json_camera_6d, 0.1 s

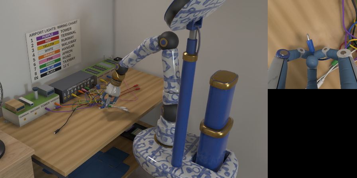R -153 106 1770, -34 88 32, 14 -29 95, 11, tips 0 -8 131, 10 7 131, 18 -11 95. Base. Camera 960, 4 -89 -46
{"arm": {"position": [-0.153, 0.106, 1.770], "rotation": [-0.929, -0.370, 0.022, 0.137, -0.288, 0.948], "gripper": 0.011, "thumb": [0.000, -0.008, 0.131], "index": [0.010, 0.007, 0.131], "middle": [0.018, -0.011, 0.095]}, "base": [0.000, 0.000, 0.000]}

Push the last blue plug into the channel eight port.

{"arm": {"position": [-0.149, 0.097, 1.778], "rotation": [-0.793, -0.531, 0.301, 0.473, -0.224, 0.852], "gripper": 0.008, "thumb": [0.000, -0.006, 0.130], "index": [0.008, 0.004, 0.129], "middle": [0.018, -0.011, 0.095]}, "base": [0.000, 0.000, 0.000]}
